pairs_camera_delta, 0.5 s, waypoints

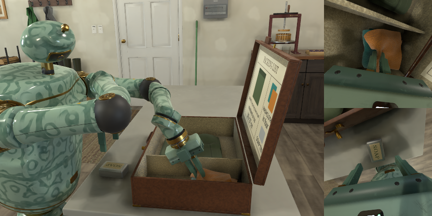R -184 119 983, 4 95 31, -25 31 -92, 92. L 118 208 881, 51 84 20, 85 -44 -29, 9. Base. Camera 546, -4 -95 -31

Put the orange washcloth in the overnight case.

R: position x=+0 y=+0 z=+0 | L: position x=-5 y=+4 z=+2 rotation rx=-0.1 ry=-0.1 rz=+0.3 grip=-6 | base forward=+0 left=+0 turn_left=+0.0
